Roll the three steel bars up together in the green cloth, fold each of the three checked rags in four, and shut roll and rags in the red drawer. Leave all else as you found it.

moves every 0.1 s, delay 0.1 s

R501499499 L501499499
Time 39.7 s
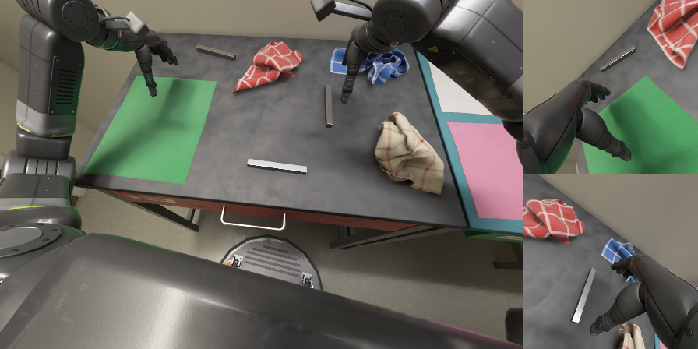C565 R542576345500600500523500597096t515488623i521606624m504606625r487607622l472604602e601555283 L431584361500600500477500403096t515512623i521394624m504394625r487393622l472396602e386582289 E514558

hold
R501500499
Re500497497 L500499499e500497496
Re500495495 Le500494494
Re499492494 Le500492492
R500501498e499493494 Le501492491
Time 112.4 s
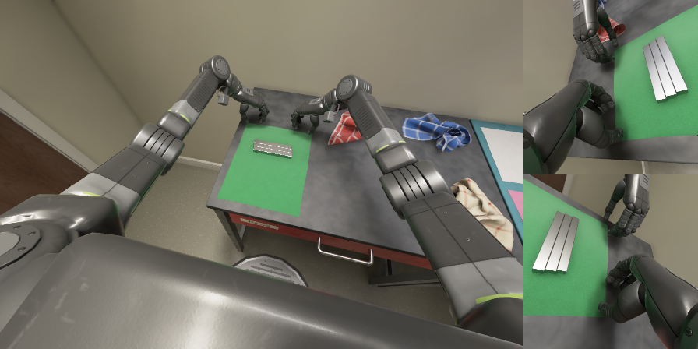C559 R534631381498600502416498555037t515521624i521573626m504573626r487574622l472575609e572584293 L489631391503600500401503488037t515480624i521427625m504427625r487427622l472424609e436587320 E514558

hold
L500499499
R501498499
R502498498
hold
R502498498
hold
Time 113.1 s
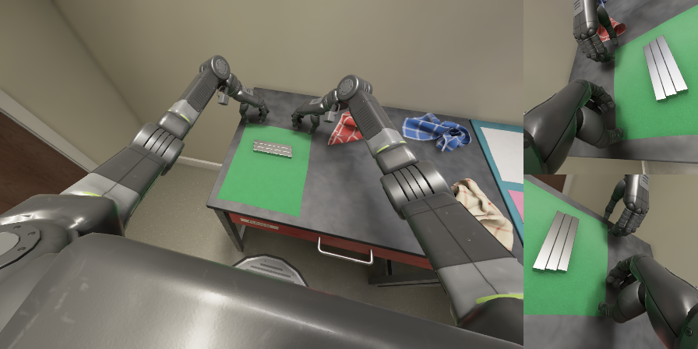C559 R535631381498600502417498555037t515521624i521573626m504573626r487574622l472575609e572584293 L489631392503600500401503488037t515480624i521427625m504427625r487427622l472424609e436586320 E514558

hold
R500500499 L500500499
R500503499 L500503499
R500505499 L501505498
R500507498 L501507498
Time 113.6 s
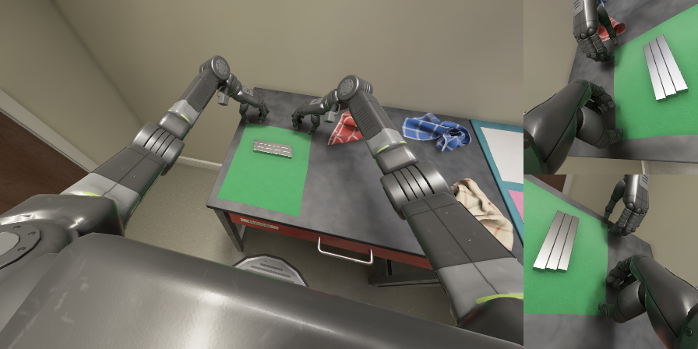C559 R535631381498600502417498555037t515521624i521573626m504573626r487574622l472575609e572584293 L489632392503600500401503488037t515480624i521427625m504427625r487427622l472424609e436586320 E514558

R500507498 L502507498
R499507498 L501507498
R500505498 L501505498
R500504498 L501504498
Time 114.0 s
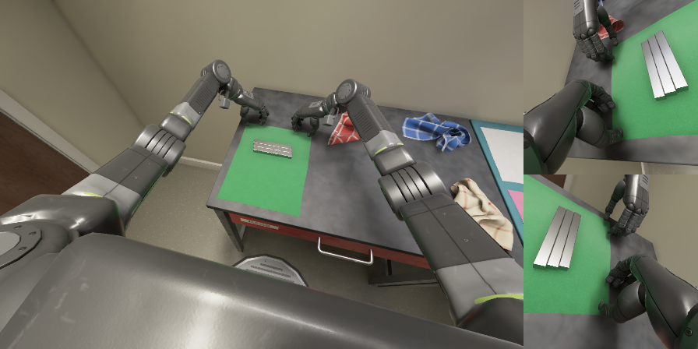C559 R535634381498600502417498555037t515521624i521573626m504573626r487574622l472575609e571585293 L489635391503600500401503488037t515480624i521427625m504427625r487427622l472424609e437587320 E514558

L501501498
hold
hold
hold
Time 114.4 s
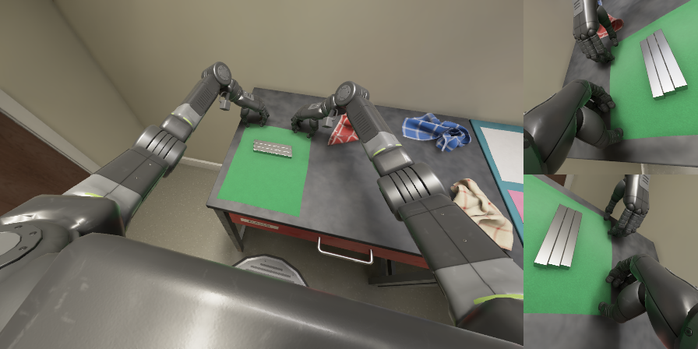C559 R535636381498600502417498555037t515521624i521573626m504573626r487574622l472575609e571585293 L489636391502600500401502488037t515480624i521427625m504427625r487427622l472424609e437588319 E514558

R500500499
R500501499t501499500 L500501499
L500502499
R500502499
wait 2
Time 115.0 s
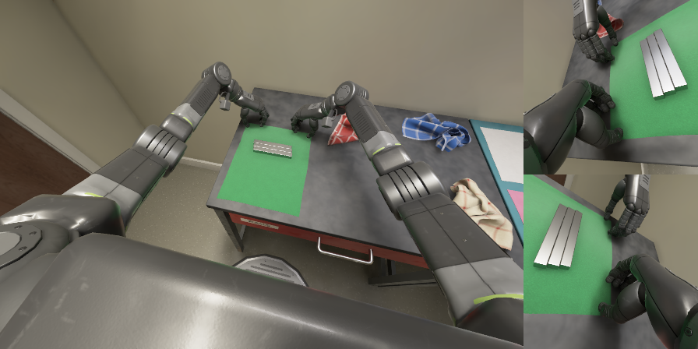C558 R535636381498600502416498555038t515520624i521573626m504573626r487574622l472575609e570585294 L489636392502600500401502488037t515480624i521427625m504427625r487427622l472424609e438587320 E514558

Lt501499500
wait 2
R500501499499500500500t501501500i500498499m500499499r500496500l500496500 L502502498500501500500t500498500i500501500r500505500l500505500
R499501499499500499500t501508499i500495499m500497499r500492500l500493500 L503501499500500501500t501491498i500505499m500502499r500506500l500506500
R499500500499500498500t501515497i500491498m500495499 L503501499500500501500t500499500i500501500m500501500r500503500l500503500
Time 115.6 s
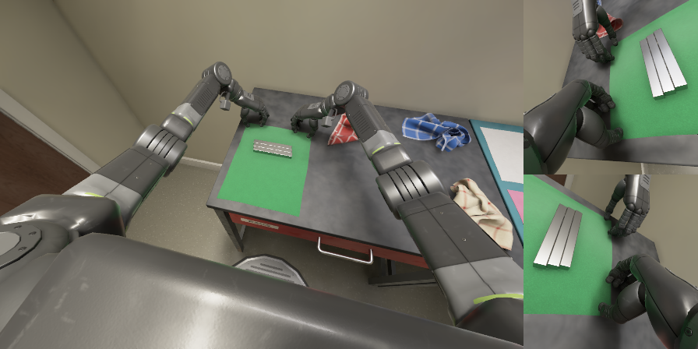C558 R534636381499600501416499555037t515520624i521571625m504572625r487572622l472574609e570585294 L489636392502600500401502488037t515479624i521428625m504427625r487429622l472427610e438587320 E514558

R499500500t502520496i500490498m500495499 L502501499t501489498i500505499m500503499r500502500l500502500
R498500500500500500500t501516496i499491498m500495499r500498500l500497500 L502500499t500502501i500500501m500501501
R498499500t501510497i499493498m500495499r500497500l500496500 L502500499t500498501i500503501m500504501r500503500l500503500
R499499500t500506499i500494499m500495500r500496500l500495500 L503500499t499500502i500503501
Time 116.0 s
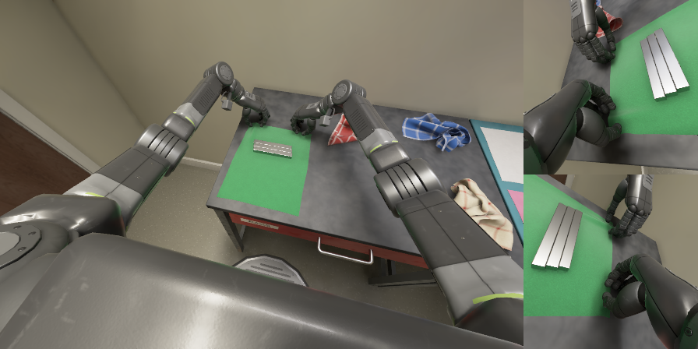C559 R534636381500600500416500555009t516540620i521562623m504566624r487566622l472568609e569584294 L490636392501600500401501488027t516473623i521431625m504429625r487432622l472430610e439587320 E514558

R499498500t499489505i501503503m500499502r500499500l500499500 Lt499498501i500505500m500505500r500503500l500503500
R498498500t499490504i501506502m500502501r500498500l500499500 L503501499t500495499i500505499m500502499r500504500l500504500
R498499501t500498501i500501500m500500501r500497500l500498500 Lt502479494i500512497m500507498r500506500l500506500
Rt501512496i499494498m500496498r500496500l500496500 L503501499t504467487i500517494m500509497r500505500l500505500
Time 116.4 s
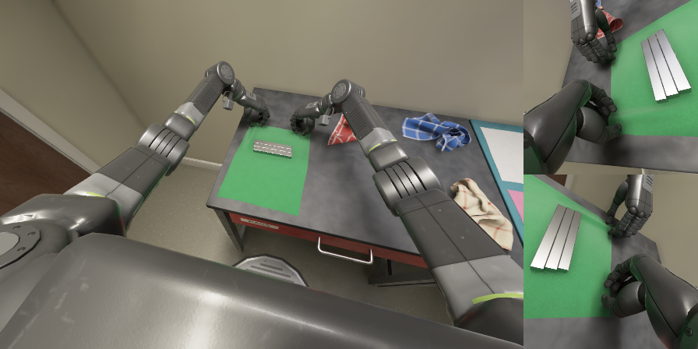C558 R533636382500600500416500555015t516534623i521562625m504565625r487563622l472565609e568583295 L491636392501600500401501488020t515471624i521437625m504434625r487436622l472434610e439587320 E514558

R499499500t501517494i499491498m500494498 Lt499503501i500500501m500501501r500502500l500502500
R499499499t501513496i500494499 L503498499t498511504i500495502m500499502r500501500l500501500
R498498500t500503499i500498500m500499500r500499500 L503499498t500497499i500503499m500501500r500503500l500503500
R498499500t500503499i500497499m500499500r500498500l500499500 L503499499t503477490i500511496m500507497
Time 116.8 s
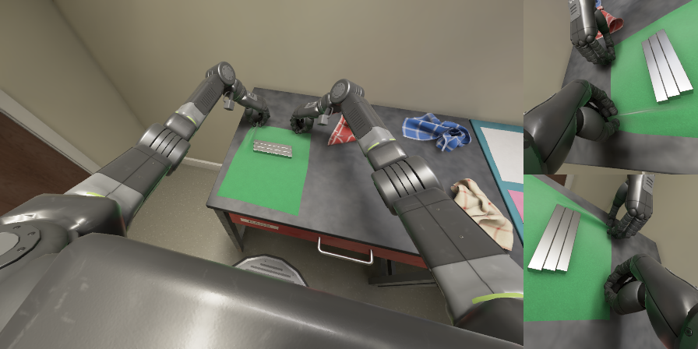C559 R532636382500600500416500555000t516547619i521557623m504559623r487559622l472561609e567583295 L492636392501600500401501488010t515465623i521441625m504437625r487440622l472438610e440587320 E514558

R498499500t499491505i500501502m500499502r500498500l500498500 L503500499t504467484i499518493m500510496r500503500l500503500
R498499500i500500502 Lt503474486
R498499500t499494504m500498502r500496500l501496500 L503499499r500502500l501502500
Rt500501501i500498501m500496500r500494500l501495500 L503499499t504474486i499517493m501507498r500502500l501502500
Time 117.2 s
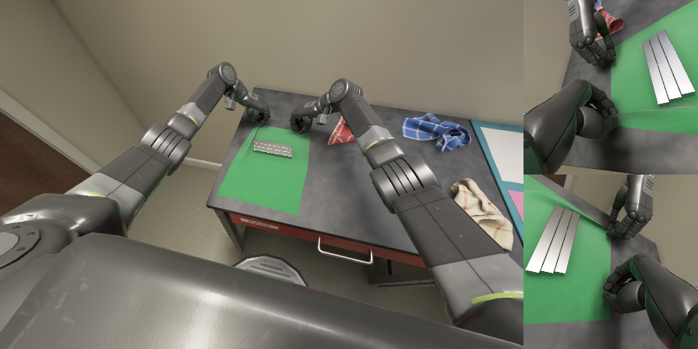C559 R532636383500600500416500555002t515540624i521555625m504558625r487557622l472559609e566582296 L492636392501600500401501488000t516456621i520444624m504442623r487443622l472441610e440587320 E514558

R499500500t500503500i500496500m500495500l500495500 Lr500502500l500502500
Rt500504500i500495500m500495500r500494500l500495500 L502499499t504473486i500518493r500502500l500502500
Rt500504500i500495500m500495500r500494500l500495500 Lt505473485m500507497r500502500l500502500
Rt500504500i500495499m500495500l500495500 Lt505472485i503519492m500507497
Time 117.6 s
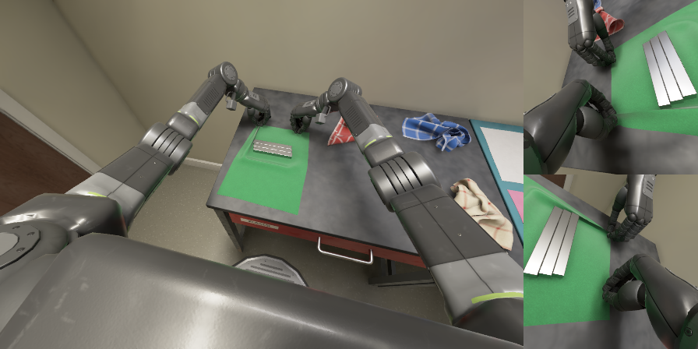C559 R531636383500600500416500555000t515541625i521552626m504553625r487550622l472553609e565581296 L493636392501600500401501488000t514456621i516444624m504444624r487446622l472444610e441586321 E514558

Rt500505500i500494499m500495500
Rt500505498i500495498m500499499 Lm501508497r500501500l500501500
Rt501513495i499491497m500497498 Li502520492
Rt502521491i499487495m500495497 L500500499
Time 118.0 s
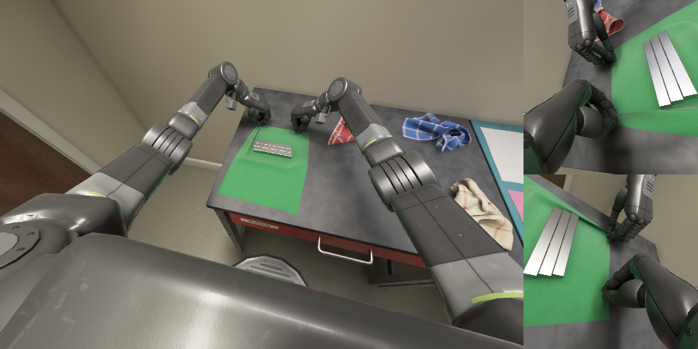C558 R531636383500600500416500555000t515541625i521550626m504549625r487547622l472549609e565581296 L493636392501600500401501488000t516456622i519443625m504444624r487447622l472445610e441586321 E514558

Rt503524491i499487495 Lt504472484r500501500
Rm501495498 Ll500501500
hold
hold
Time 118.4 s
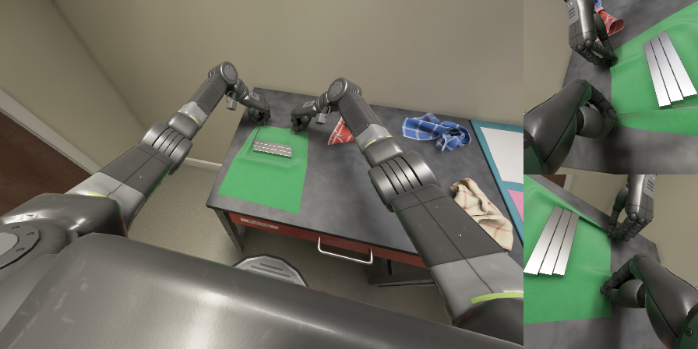C558 R531636383500600500416500555000t514548624i524547625m504549625r487546622l472549609e565581296 L493636392501600500401501488000t515456622i516443625m505445624r487448622l472446610e441586321 E514558

Ri495490496
hold
hold
hold
Rt504517493
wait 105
R500496498500499500500t504515493m500496497r500501500l500501500
R501492498500498500500t503503498i499500500m500504500r500508501l498506501
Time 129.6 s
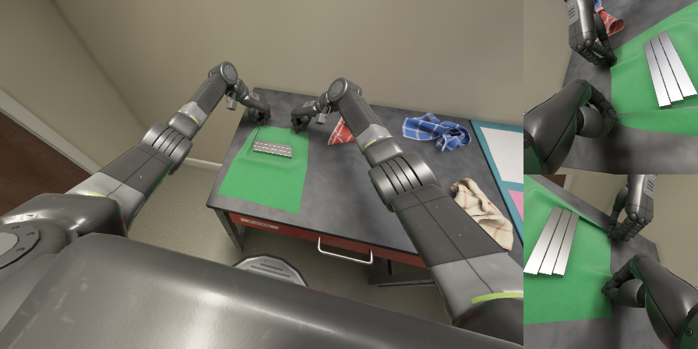C558 R531636383500600500416500555000t513548624i522549625m504549625r487546622l472549609e565581296 L493636392501600500401501488000t515456622i516443625m505445624r487448622l472447610e441586321 E514558

R501490498500496500500t502484501i500514501m500513501r499519501l498517501
R501491498500495500500t502472502i501524502m499521500r499527501l500523500 Li503520491
R501494497500494501500i500520500m500518500r500518499
R501497497500494501500t501483500i499514499m500512499r501510499 Li501521491m500508496
